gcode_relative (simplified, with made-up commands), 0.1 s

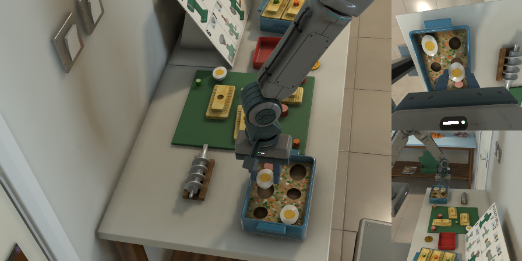R 456 183 81, 0 -1 -100, 100 5 0, 39. Base. Camera 245 924 1047, 30 -63 -72, -94 -31 -13

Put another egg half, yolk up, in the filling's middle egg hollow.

G91 G1 X0.1 Y0.6 Z-7.2 A0.0 B0.0 C0.0 S37.1
